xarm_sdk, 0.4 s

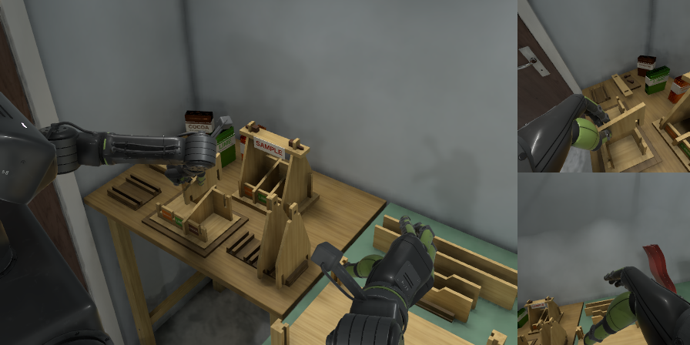R 474 -209 446, 36 76 -55, 92 -18 35, 96, tips 15 -12 123, 21 106 124, 4 106 125, -13 107 122, -28 104 102. L 530 405 177, 34 12 -93, 27 -96 -3, 2, tips 15 -38 124, 24 -55 126, 5 -56 125, -10 -43 56, -22 -42 51. Base. Camera 5 -589 1027, 47 65 -60, 79 -61 -4
right.set_servo_cartesian([474.3, -209.1, 445.7, 147.4, -49.5, 104.7])
right.set_gripper_position(850)
right.move_thumb(14.9, -11.9, 123.1)
right.move_index(21.1, 105.6, 124.2)
right.move_middle(3.9, 106.2, 125.3)
right.move_ring(-12.6, 106.7, 121.6)
right.move_little(-28.1, 104.4, 102.2)
left.set_servo_cartesian([530.0, 404.6, 177.2, -178.3, -21.0, 15.0])
left.set_gripper_position(22)
left.move_thumb(14.8, -38.1, 124.2)
left.move_index(23.6, -55.3, 125.5)
left.move_middle(5.4, -55.8, 124.9)
left.move_ring(-9.8, -43.3, 55.6)
left.move_little(-22.2, -42.3, 50.7)
base.move(0.0, 0.0, 0.0)

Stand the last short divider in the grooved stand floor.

right.set_servo_cartesian([474.3, -208.6, 445.7, 147.3, -49.5, 104.7])
left.set_servo_cartesian([514.2, 471.4, 159.1, -177.4, -21.2, 15.3])
left.set_gripper_position(0)
left.move_thumb(18.1, -60.7, 114.8)
left.move_index(21.5, -44.6, 120.7)
left.move_middle(5.1, -46.0, 120.2)
left.move_ring(-9.9, -43.5, 55.5)
left.move_little(-21.5, -41.5, 51.6)
